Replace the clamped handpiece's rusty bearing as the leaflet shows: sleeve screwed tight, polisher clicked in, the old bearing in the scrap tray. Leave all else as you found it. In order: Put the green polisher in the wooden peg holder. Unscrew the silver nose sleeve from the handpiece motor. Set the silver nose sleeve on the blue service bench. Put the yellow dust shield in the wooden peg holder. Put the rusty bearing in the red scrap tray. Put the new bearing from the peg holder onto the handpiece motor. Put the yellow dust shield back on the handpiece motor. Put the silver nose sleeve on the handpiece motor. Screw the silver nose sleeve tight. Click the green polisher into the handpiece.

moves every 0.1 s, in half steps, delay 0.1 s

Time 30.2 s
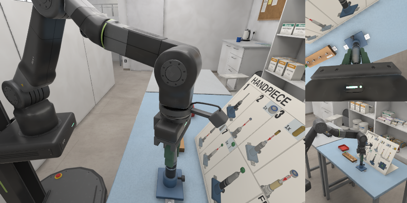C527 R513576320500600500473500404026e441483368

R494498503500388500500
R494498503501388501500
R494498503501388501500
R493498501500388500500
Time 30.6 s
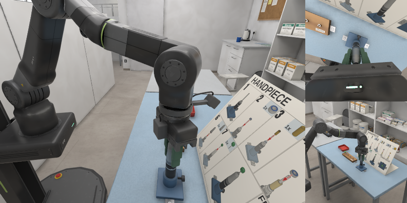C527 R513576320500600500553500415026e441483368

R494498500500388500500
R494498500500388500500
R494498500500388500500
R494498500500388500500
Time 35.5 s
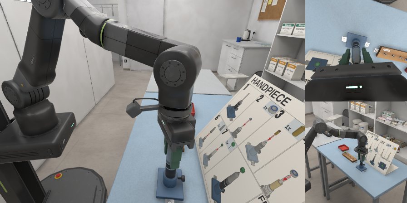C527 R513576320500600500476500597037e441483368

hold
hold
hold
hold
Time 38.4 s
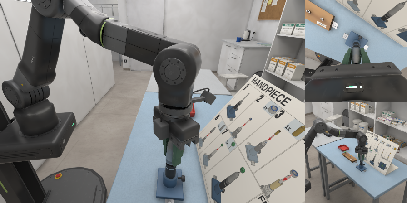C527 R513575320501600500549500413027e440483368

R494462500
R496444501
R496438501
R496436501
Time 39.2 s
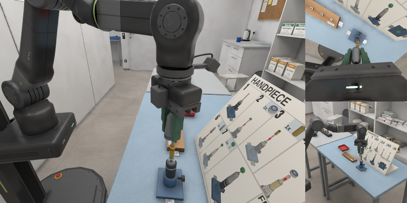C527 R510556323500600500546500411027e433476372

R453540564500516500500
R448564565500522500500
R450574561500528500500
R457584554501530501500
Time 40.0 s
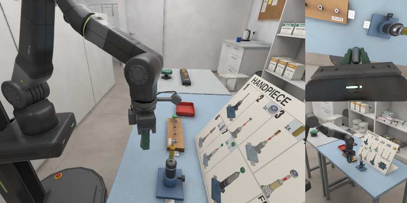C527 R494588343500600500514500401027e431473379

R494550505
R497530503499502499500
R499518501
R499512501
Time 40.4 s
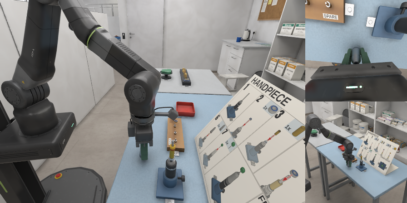C527 R494597344500600500511500401027e435475378

R499510501
hold
R499500501500500500513
hold
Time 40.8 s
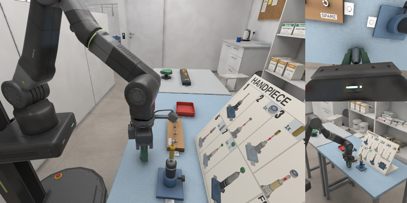C527 R494598344500600500511500401027e435476378

hold
hold
hold
hold
hold
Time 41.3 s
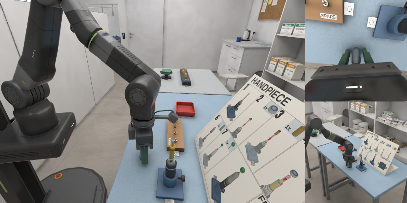C527 R494598344500600500511500401040e436476378

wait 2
R496484501
R497470503
R499452501
R499442501500500500488
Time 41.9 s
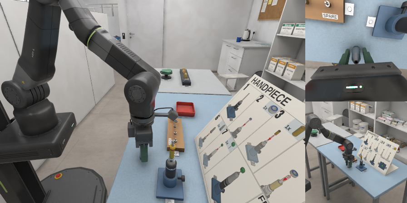C527 R494594344500600500511500401040e432474379

R499436501
R500434500500502500500
R506424495500510492500
R510416488502518484500
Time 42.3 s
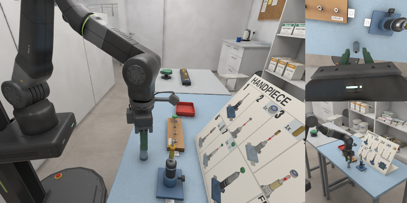C527 R494580343501600500510500400028e425469381

R516422479501522480500
R524436472498524477500
R526450470498526477500
R527456467498526477500
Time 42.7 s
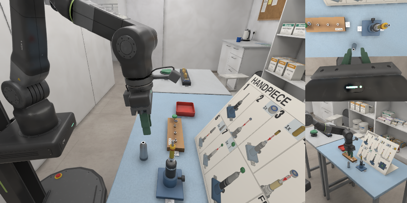C527 R499565338516599499493500400028e417465381

R530460461497526476500
R531464457494526476500
R536470450494526479500
R538478447494522481500
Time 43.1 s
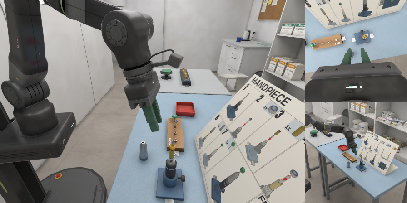C527 R506557330532594491473500404028e416464380

R533498453493518484500
R524518467495512489500
R512532483496506493500
R503538494
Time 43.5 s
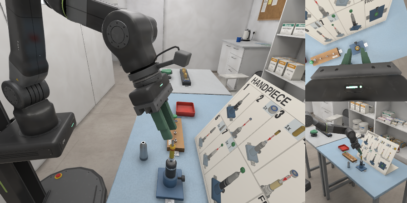C527 R513558321539590484462500407028e420467377

R497532500
R497522503
R497510503
hold
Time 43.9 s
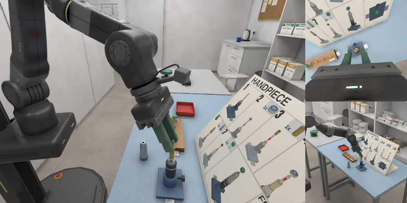C527 R513565320540590483462500407028e422468376

hold
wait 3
R496496504
hold
R497498503
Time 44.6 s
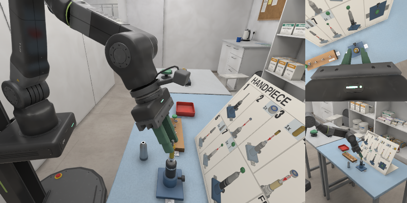C527 R513565320540590483462500407028e421468376

hold
hold
R499498501500500500472
hold
hold
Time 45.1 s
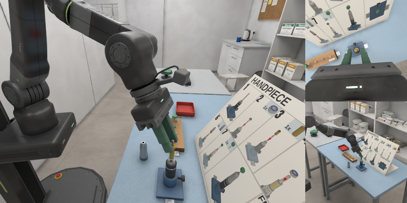C527 R513565320540590483462500407028e422468376

hold
hold
hold
hold
hold
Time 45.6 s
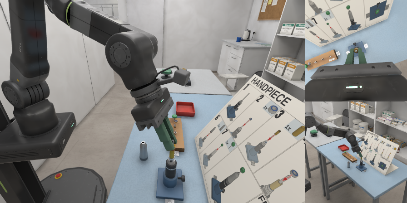C527 R513565320540590483462500407013e422468376

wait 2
R497486503
R497474503
R497464503
R498462504
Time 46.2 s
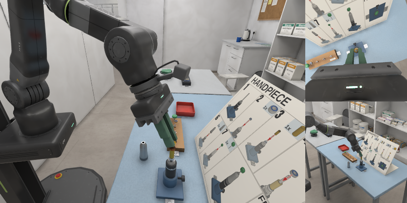C527 R513561320540590483462500407013e420467377

R502462520
R506468541500496500500
R515490568500492500500
R518514587500490500500
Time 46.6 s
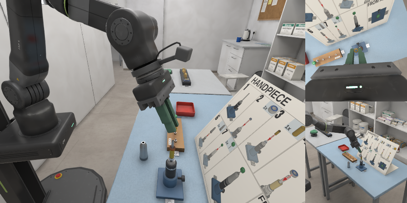C527 R514555329540590484465500406013e418465381

R520536594500486500500
R518548593501482499500
R519560584501482499500
R517568577500482500500
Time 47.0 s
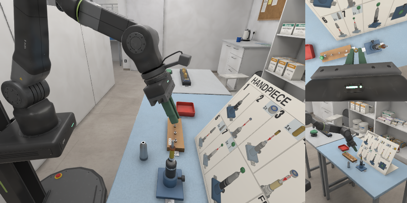C527 R519565348542590489476500403013e421466386

R512578563500486500500
R507582545501488499500
R503572527501492499500
R500558514500494500500
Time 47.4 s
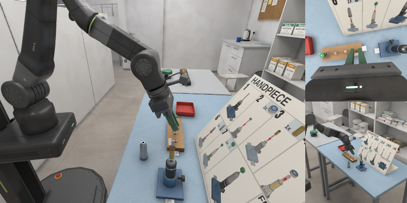C527 R521582358543590493485500401013e430470388

R497538506
R497524503
hold
R499502501
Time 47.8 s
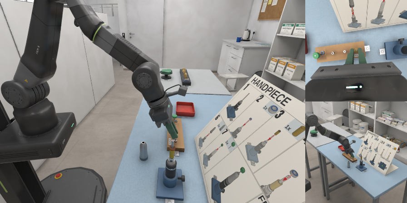C527 R521589359543590494486500401013e433473388

hold
hold
R499502499
R499508499
R499516499
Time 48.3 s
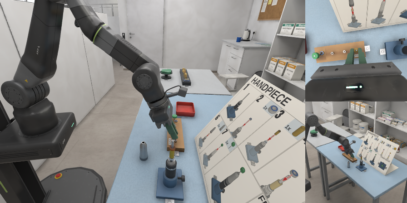C527 R521590359543590494486500401013e434473388

R497518500
R497510500
R499502501500500500515
hold
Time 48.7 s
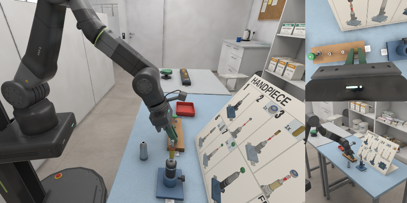C527 R521592359543590494486500401013e435474388

hold
hold
hold
hold
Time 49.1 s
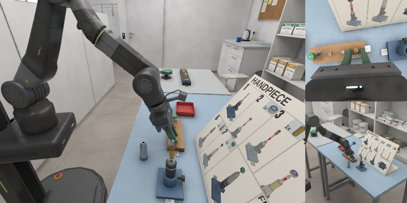C527 R521592359543590494486500401028e435474388

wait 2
R497482500
R497462500
R497436494499504499500
R495420486500506500500
R491412470500508500500
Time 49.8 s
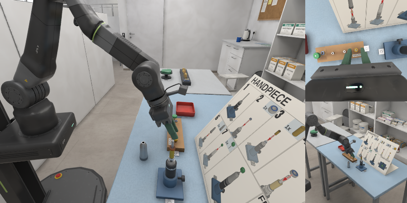C527 R521583358543590493484500401028e429470388

R489414456500512500500
R486420442500516500500
R484428430500516500500
R483438420500516500500
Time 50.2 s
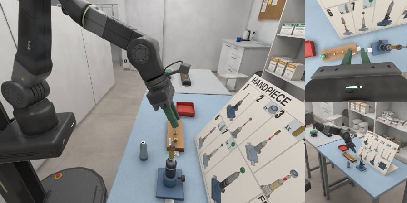C527 R519565347542590489475500403028e420465385

R480448414500516500500
R479460413500514500500
R480474417499510499500
R484498436499508499500
